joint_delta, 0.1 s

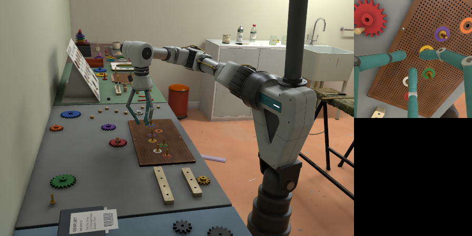R joints 129 87 -110 112 -83 102 33, 399 -410 100, -5 1 -100, -99 13 5, 25, tips 0 -19 200, 16 9 200, -16 9 200. Torso joints 244. Base. Camera 741 794 625, -35 -86 -37, -93 36 6

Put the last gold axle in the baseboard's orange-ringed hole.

R479388480455529438554499t500500500i500500500m500500500 T501 B500500500
